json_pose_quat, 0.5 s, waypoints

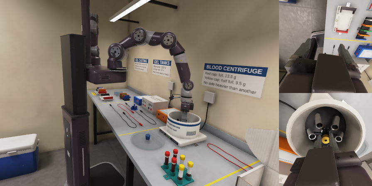R 325 -529 101, 1 -1 -100, -86 -52 0, 26. L 192 431 297, 0 0 -100, 94 -34 0, 94. Base. Camera -461 -993 464, 65 73 -23, 76 -65 5
{"right": {"position": [0.325, -0.529, 0.101], "rotation": [0.003, 0.871, -0.491, 0.006], "gripper": 0.026}, "left": {"position": [0.192, 0.431, 0.297], "rotation": [0.000, 0.818, 0.575, -0.003], "gripper": 0.094}, "base": [0.000, 0.000, 0.000]}

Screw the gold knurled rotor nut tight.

{"right": {"position": [0.323, -0.526, 0.101], "rotation": [-0.003, 0.478, -0.878, 0.002], "gripper": 0.000}, "left": {"position": [0.192, 0.433, 0.296], "rotation": [0.002, 0.818, 0.575, -0.004]}}
